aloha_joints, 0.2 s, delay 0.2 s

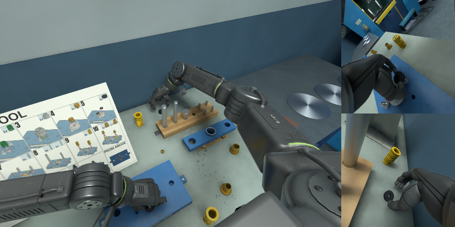R joints 67 36 -67 50 104 -66 -66, 632 -247 35, 0 0 -100, 37 93 0, 41, tips 13 13 104, 20 66 106, 5 66 105, -9 34 56, -18 32 50. L joints 76 29 -102 131 68 -47 0, 264 -45 53, 0 0 -100, 25 97 0, 13, tips 14 -21 91, 14 -56 91, 5 -38 53, -9 -35 47, -18 -35 42. Torso joints 714. Base. Head -27 46. Camera 126 -38 556, 62 -32 -72, -46 -89 0
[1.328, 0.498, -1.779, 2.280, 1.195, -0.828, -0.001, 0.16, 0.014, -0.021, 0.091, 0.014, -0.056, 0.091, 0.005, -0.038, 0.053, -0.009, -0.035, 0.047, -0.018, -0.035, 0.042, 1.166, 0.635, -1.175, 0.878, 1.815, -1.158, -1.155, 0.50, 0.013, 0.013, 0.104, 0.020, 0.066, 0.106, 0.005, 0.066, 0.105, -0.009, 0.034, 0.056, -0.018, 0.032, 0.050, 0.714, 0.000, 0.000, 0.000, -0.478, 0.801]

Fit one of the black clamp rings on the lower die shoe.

[1.290, 0.495, -1.805, 2.252, 1.152, -0.809, -0.015, 0.00, 0.015, -0.027, 0.088, 0.016, -0.049, 0.088, 0.005, -0.038, 0.053, -0.009, -0.035, 0.047, -0.018, -0.035, 0.043, 1.166, 0.635, -1.175, 0.878, 1.815, -1.158, -1.155, 0.51, 0.013, 0.013, 0.104, 0.020, 0.066, 0.105, 0.005, 0.066, 0.105, -0.009, 0.033, 0.056, -0.018, 0.032, 0.050, 0.714, 0.000, 0.000, 0.000, -0.478, 0.801]
